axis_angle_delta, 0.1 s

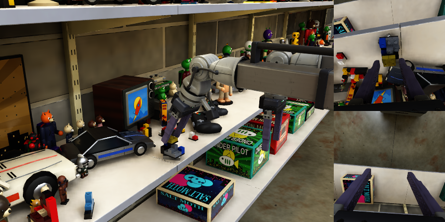R 633 -100 909, 0 0 -100, 0 100 0, 80. L 858 88 936, 46 -3 -89, 8 100 0, 42. Camera 360 774 1301, 57 -76 -32, -80 -60 -1

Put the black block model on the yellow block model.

right position: 0.0 0.0 0.0
left position: -0.7 0.0 0.1; rotation: -0.14 -0.99 0.00 0.7
